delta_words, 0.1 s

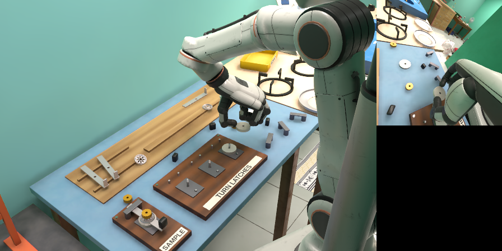R 136 673 946, 0 100 1, 100 0 8, 19, tips 24 38 155, 24 95 156, 9 64 89, -14 60 80, -31 59 72. Base. Camera 736, -2 57 82, 100 4 0

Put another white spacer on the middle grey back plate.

R left 33 up 7 near 40 tipnear 1 ccw 4 close 15t501508497i501493498m500500500r499501500l501500500 B500500500
